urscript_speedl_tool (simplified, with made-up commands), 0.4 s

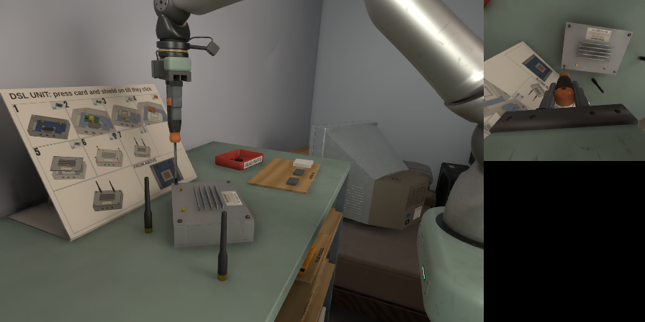R -148 105 732, 0 100 0, 42 0 -91, 31. Base. Camera 322, 1 28 96, 100 -4 0

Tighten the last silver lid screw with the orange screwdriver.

speedl(in_tool([0.001, 0.005, -0.016, 0.00, 0.01, -1.85]), a=5)
rq_move(204)
set_base([0.000, 0.000, 0.000])
